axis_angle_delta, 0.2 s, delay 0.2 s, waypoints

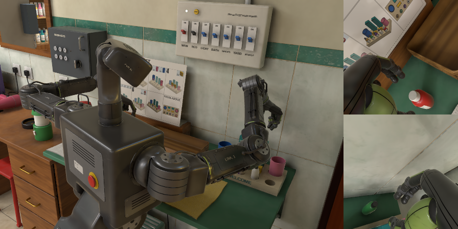R 673 -131 1057, 3 1 -100, 91 -42 2, 30, tips 15 24 124, 24 69 126, 6 69 125, -10 40 66, -22 39 60. L 389 462 972, 0 0 -100, -98 18 0, 59, tips 14 -10 124, 24 -84 125, 6 -84 125, -10 -40 66, -22 -39 59. Base. Camera -384 -651 1559, 65 66 -39, 72 -69 4

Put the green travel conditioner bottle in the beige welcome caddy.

right position: 3.2 0.1 -3.5; rotation: -0.14 -0.75 -0.64 0.7; gripper: 3.1; thumb: 0.0 0.0 0.0; middle: 0.0 0.0 0.0; ring: 0.0 0.0 0.0; little: 0.0 0.1 -0.1
left position: 0.0 0.0 0.0; rotation: -0.28 -0.96 -0.08 0.1; thumb: 0.0 0.0 0.0; index: 0.0 0.0 0.0; middle: 0.0 0.0 0.0; ring: 0.0 0.0 -0.1; little: 0.0 0.0 0.0
base: 0.0 0.0 0.0
